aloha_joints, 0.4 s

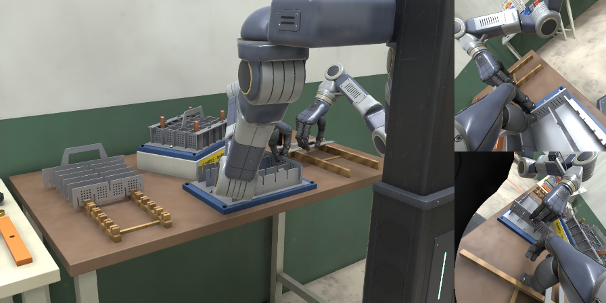R joints 43 41 -30 79 62 -115 -82, 457 -274 76, -1 0 -100, 1 100 0, 32, tips 15 23 125, 23 70 125, 6 70 125, -10 40 67, -22 39 60. L joints -15 35 -20 84 45 -92 -45, 416 -107 75, -3 -4 -100, 3 100 -4, 0, tips 15 -40 124, 23 -52 126, 6 -51 124, -10 -40 61, -19 -34 62. Torso joints 610. Base. Camera -590 766 505, 79 -54 -30, -56 -83 0
[-0.256, 0.618, -0.357, 1.463, 0.783, -1.601, -0.792, 0.00, 0.015, -0.040, 0.124, 0.023, -0.052, 0.126, 0.006, -0.051, 0.124, -0.010, -0.040, 0.061, -0.019, -0.034, 0.062, 0.759, 0.719, -0.529, 1.377, 1.086, -2.015, -1.437, 0.33, 0.015, 0.023, 0.125, 0.023, 0.070, 0.125, 0.006, 0.070, 0.125, -0.010, 0.040, 0.067, -0.022, 0.039, 0.060, 0.610, 0.000, 0.000, 0.000]

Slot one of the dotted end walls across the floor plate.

[-0.252, 0.600, -0.359, 1.452, 0.778, -1.580, -0.812, 0.00, 0.021, -0.078, 0.102, 0.018, -0.030, 0.115, 0.005, -0.034, 0.114, -0.010, -0.041, 0.060, -0.017, -0.034, 0.062, 0.759, 0.719, -0.529, 1.377, 1.086, -2.015, -1.437, 0.34, 0.015, 0.023, 0.124, 0.023, 0.071, 0.125, 0.006, 0.070, 0.125, -0.011, 0.040, 0.066, -0.021, 0.039, 0.060, 0.610, 0.000, 0.000, 0.000]
